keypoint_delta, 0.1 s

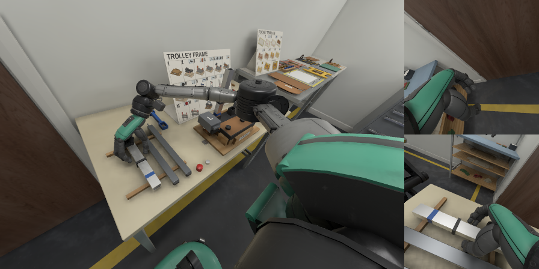R -164 411 285, 23 94 -26, -75 0 -66, 41, tips 15 19 125, 23 75 125, 6 75 125, -10 40 66, -22 39 59. L -565 270 -199, 1 100 0, 92 0 -38, 31, tips 15 -24 125, 24 -70 125, 6 -70 125, -10 -40 66, -21 -39 60. Base. Head -42 34. Camera 1199, 11 69 71, 99 -16 0

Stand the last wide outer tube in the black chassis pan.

R500500500494501495506501505t500506500i500495500m500494500r500500500l500500499 L500500500496500502504500498t500500500i500499500m500500500r500500500l500500500
